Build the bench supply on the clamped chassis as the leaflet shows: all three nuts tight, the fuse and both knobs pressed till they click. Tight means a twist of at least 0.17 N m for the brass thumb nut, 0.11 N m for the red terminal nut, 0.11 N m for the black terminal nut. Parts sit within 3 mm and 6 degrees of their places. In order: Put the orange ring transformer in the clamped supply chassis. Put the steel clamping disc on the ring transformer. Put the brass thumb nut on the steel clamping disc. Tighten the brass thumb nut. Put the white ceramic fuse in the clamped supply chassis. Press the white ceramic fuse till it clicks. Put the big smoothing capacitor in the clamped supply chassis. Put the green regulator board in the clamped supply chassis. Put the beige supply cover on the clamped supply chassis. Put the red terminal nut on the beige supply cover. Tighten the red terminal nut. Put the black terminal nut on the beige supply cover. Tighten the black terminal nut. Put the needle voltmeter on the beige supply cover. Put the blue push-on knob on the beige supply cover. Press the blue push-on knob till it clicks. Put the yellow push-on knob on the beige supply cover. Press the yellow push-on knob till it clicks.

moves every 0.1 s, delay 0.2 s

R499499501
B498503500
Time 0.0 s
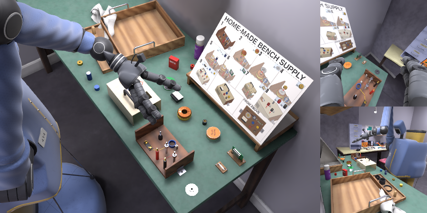C554 R501719419577540451459473413152t500408677i515590678m485590678e412609388

B492510500
B485519500
B478528500
B471536500
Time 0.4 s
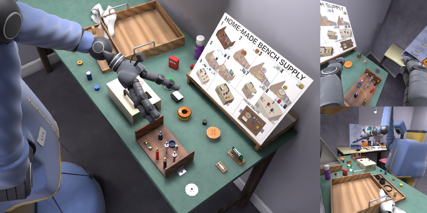C554 R498719422577541451459473413152t500408677i515590678m485590678e408609391

B466543500
B462548500
B459551500
B458552500
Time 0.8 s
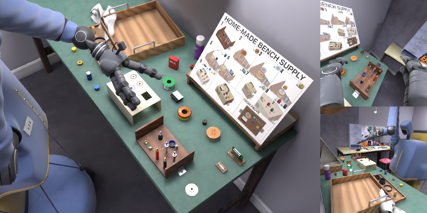C554 R480719436577540451459473413152t500408677i515590678m485590678e391609405

B459552500
B462549500
B465544500
B470538500
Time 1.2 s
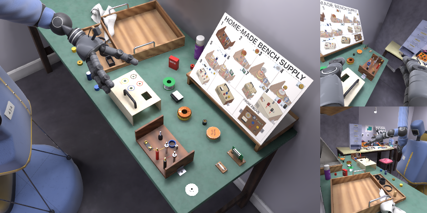C554 R458719453577540451459473413152t500408677i515590678m485590678e370609422

B476531500
B484521500
B491511500
hold
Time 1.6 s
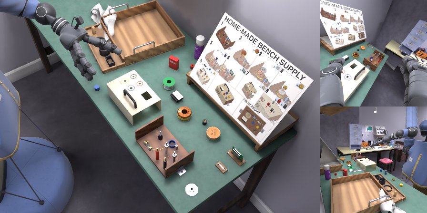C554 R446719463577540451459473413152t500408677i515590678m485590678e359609431

hold
hold
hold
hold
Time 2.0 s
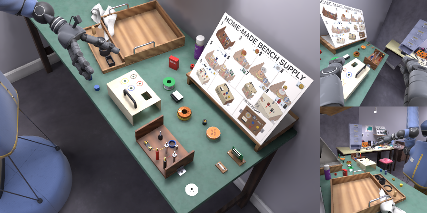C554 R445719464577540451459473413152t500408677i515590678m485590678e356609433

hold
hold
R504501500504500502500t500505500i500495500m500495500e498498491
R510504499509500504500t500512500i500488500m500488500e505497476
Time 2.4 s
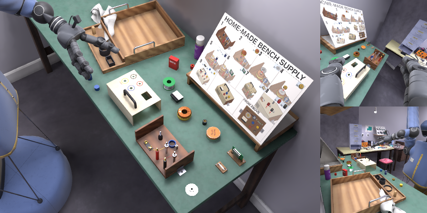C554 R445719464577540451459473413152t500408677i515590678m485590678e356609433

R515506497515500506500t500511500i500489500m500489500e520499457
R519509496519500507500t500510499i500490499m500490499
R521509496522501508500t500507499i500490499m500490499
R521509497524501509500t500506500i500489500m500489500
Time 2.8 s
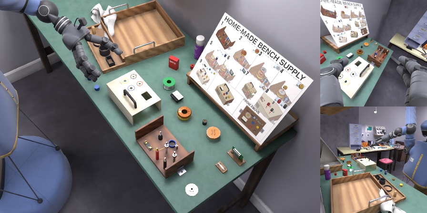C554 R451722463573555459460487409134t500421677i515577678m485577678e362608417

R522509497525502509500t500506500i500488500m500488500e536517423
R522509495525503508500t500507500i500488500m500488500e534522425
R523510496526505508500t500508500i500488500m500488500e536528426
R525511496528507508500t500508500i500488500m500488500e537533426
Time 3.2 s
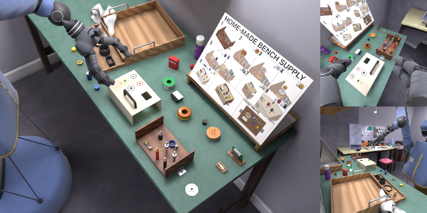C554 R460727462565572477457510410114t500428677i515564678m485564678e373612394

R530515495529510508500t500508500i500488500m500488500e537539429
R535517494530514507500t500509500i500495500m500495500e537544435
R539521494529519505500t500509500i500495500m500495500e537544450
R543522495527524504500t500510500i500496500m500496500e536540465
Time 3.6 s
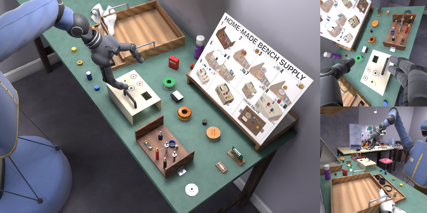C554 R474734460554584504440541431088t500439677i515550678m485550678e392629360

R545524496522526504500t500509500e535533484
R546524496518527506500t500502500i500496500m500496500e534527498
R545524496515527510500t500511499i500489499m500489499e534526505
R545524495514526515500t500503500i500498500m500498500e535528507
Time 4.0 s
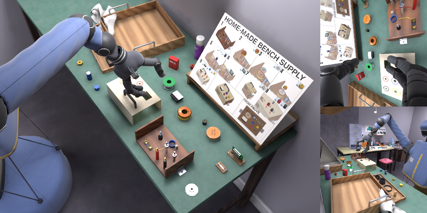C554 R493745457551585512419552474074t500449677i515546678m485546678e406643352

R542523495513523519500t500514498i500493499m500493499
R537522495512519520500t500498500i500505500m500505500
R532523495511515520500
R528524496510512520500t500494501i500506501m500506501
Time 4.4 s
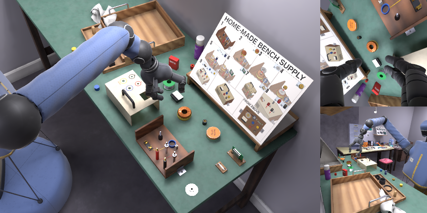C554 R509754455534593513406533509059t500459676i515540677m485540677e417651354

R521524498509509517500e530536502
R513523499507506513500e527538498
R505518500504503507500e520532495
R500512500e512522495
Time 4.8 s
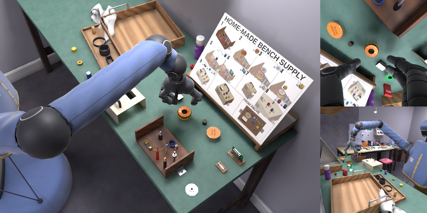C554 R519765453511597523404504528070t500453677i515545678m485545678e429665356

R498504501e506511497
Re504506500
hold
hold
